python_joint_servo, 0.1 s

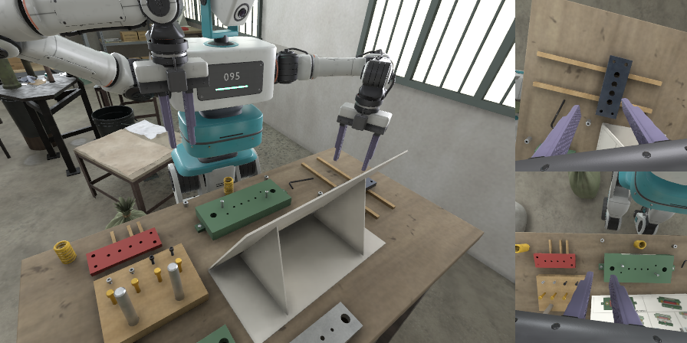R joints 136 50 -101 120 -53 96 -110, 320 -190 254, 0 0 -100, 0 100 0, 31. L joints 96 66 -85 118 97 -98 -8, 388 290 115, 0 0 -100, 87 49 -1, 76. Torso joints 311. Base. Camera 854 -282 539, -72 39 -58, 45 89 4
right.servo_j([2.370, 0.864, -1.769, 2.099, -0.917, 1.678, -1.921])
right.gripper.move(0.031)
left.servo_j([1.670, 1.150, -1.486, 2.062, 1.696, -1.704, -0.136])
left.gripper.move(0.076)
torso.move(0.311)
base.move(0.000, 0.000, 0.000)

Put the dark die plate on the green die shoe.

right.servo_j([2.374, 0.862, -1.767, 2.093, -0.912, 1.684, -1.923])
left.servo_j([1.618, 1.174, -1.542, 2.006, 1.615, -1.631, -0.505])
torso.move(0.309)
